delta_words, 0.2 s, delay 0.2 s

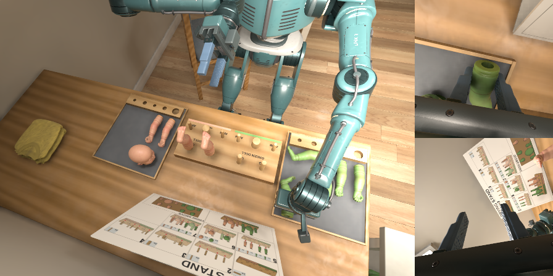R -30 397 360, -31 31 -90, 37 91 19, 53. L 195 728 97, 0 100 0, -95 0 32, 35. Base. Camera 755, -8 90 44, 100 8 0

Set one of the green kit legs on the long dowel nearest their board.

R right 30 down 16 near 3 tipaway 2 ccw 2 tipleft 6 open 3 L left 1 up 36 away 4 tipaway 1 ccw 1 tipleft 1 close 34
